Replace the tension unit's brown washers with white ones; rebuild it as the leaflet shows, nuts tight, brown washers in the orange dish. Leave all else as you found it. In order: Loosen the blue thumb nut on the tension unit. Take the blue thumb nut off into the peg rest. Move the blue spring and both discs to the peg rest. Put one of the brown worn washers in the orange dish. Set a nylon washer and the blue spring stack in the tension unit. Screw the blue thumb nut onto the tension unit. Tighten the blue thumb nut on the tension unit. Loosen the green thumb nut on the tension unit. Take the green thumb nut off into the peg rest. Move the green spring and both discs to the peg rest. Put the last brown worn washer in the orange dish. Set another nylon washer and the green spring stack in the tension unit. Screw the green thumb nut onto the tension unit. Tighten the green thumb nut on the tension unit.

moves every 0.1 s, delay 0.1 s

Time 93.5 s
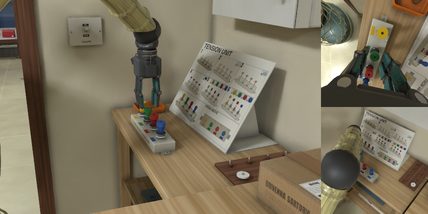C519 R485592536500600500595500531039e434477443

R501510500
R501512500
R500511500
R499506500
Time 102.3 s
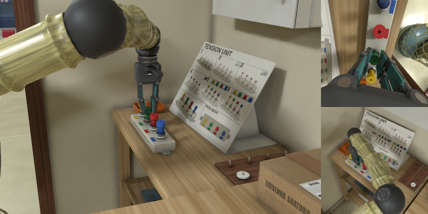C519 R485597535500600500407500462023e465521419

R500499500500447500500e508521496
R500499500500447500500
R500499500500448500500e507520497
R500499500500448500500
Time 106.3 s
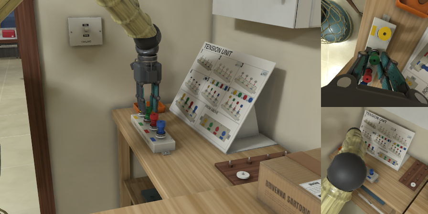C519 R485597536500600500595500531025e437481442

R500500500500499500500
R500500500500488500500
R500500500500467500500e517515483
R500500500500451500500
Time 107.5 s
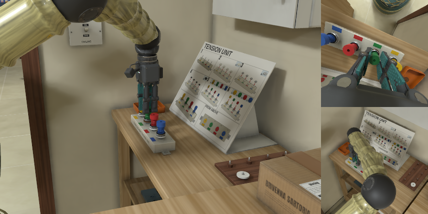C519 R485597535500600500441500581025e458505423

R500499501500446500500e514526490
R500499501500446500500
R500499501501446500500e511523493
R500500501501447500500e511524493
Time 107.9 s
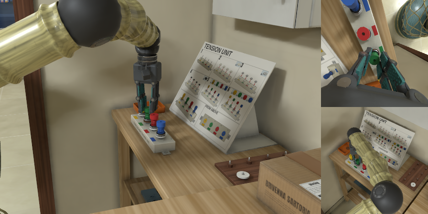C519 R485597535500600500401500513025e463516420

R500500501500448500500e510523495
R500500501500448500500
R500500501500448500500e508521496
R499500501500448500500
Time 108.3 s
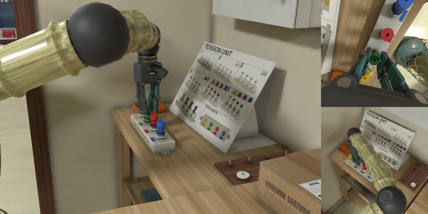C519 R485597535500600500421500438025e467524418

R499500501500448500500e507520498
R499500501500448500500
R499500501500448500500e506519499
R499500501500448500500
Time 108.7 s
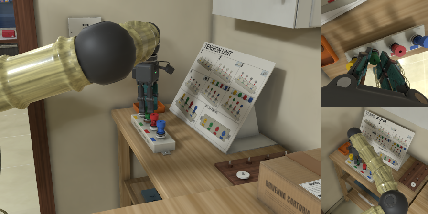C519 R485597535500600500488500401025e469532417

R499500501500448500500e505517499
R499500500500450500500
R499500500500466500500e503511500
R499500500500486500500
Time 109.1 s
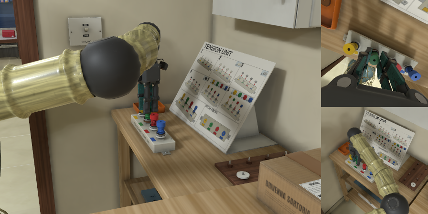C519 R485597536500600500553500415025e471538416

hold
hold
R499500500500501500510
R499500500500505500509
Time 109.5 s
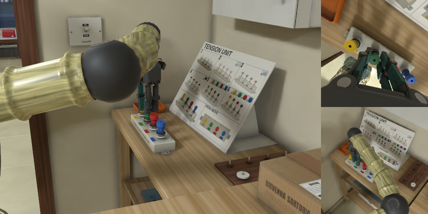C519 R485597536500600500554500416033e471538416

R499500500500523501500e498493500
R500499501500542501500e497489502
R500499501500550500500e496486502
R500500500500552500500e496485502
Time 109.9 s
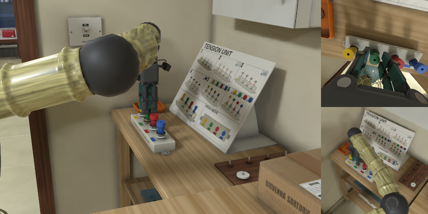C519 R485597536500600500496500400034e470534416

R500499500500552501500
R500499500500552501500e494482502
R500499500500552500500e495486502
R500500500500552500500
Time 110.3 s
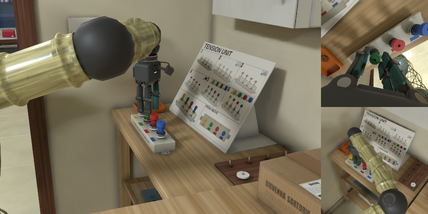C519 R485597536500600500433500426034e468527417

R500500500500552500500e493481503
R500499500500552500500e493482503
R500499500500551500500
R500499500501552500500e491480504
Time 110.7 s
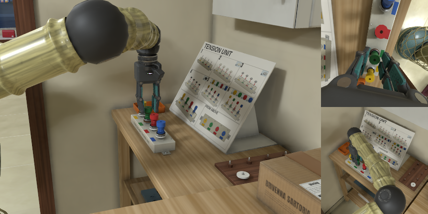C519 R485597536500600500400500495034e464518419

R499500500500552500500
R500500500500553501500e490479507
R500499501500554500500e489479507
R500499500500555500500
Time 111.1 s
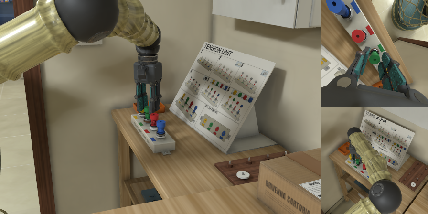C519 R485597536500600500435500576034e460509422

R499499500500555500500e486476509
R499499500501554500500
R500500500501554500500e484476512
R500499500500554501500
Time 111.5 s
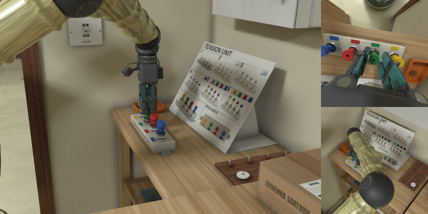C519 R485597536500600500501500600034e453498427

R500499500500555501500e481475517
R500500500500554500500e480475518
R500500500500554500500e479476519
R499500500500554500500
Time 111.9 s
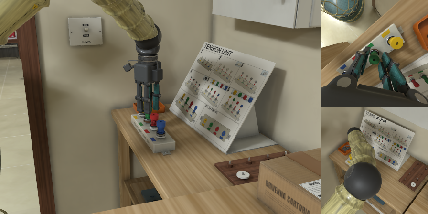C519 R485597536500600500575500567034e444487435

R500499500500544500466e480481518
R500499500500522500500
hold
R500500500500499500500
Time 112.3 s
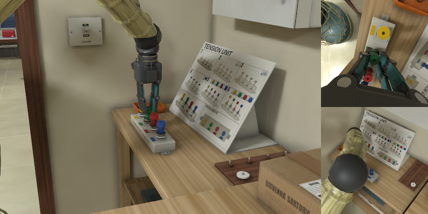C519 R485596536500600500595500532023e439482440

R500500500500488500500
R500500500500467500500e515514485
R500500500500451500500e523522479
R500500500500446500500e524526477
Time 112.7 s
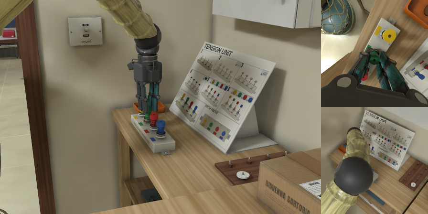C519 R485596536500600500573500568023e444487435

R500500501500445500500
R500500501501445500500e522527481
R500500501501445500500e522528481
R500500501500445500500e520528484
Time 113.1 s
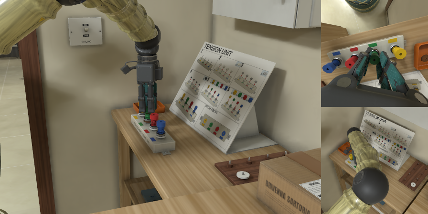C519 R485596535500600500489500599023e453498427

R500500501500446500500
R500500501500446500500e516527487
R500500501500446500500
R500500501500445500500e513526490
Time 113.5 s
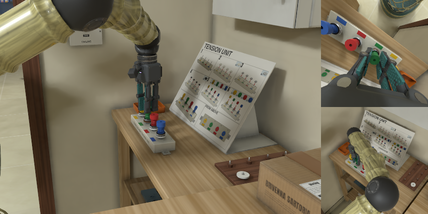C519 R485597535500600500420500560023e460509422

R500500501500445500500
R500500501500445500500e512525493
R500500501500446500500
R500500501500447500500e509522495
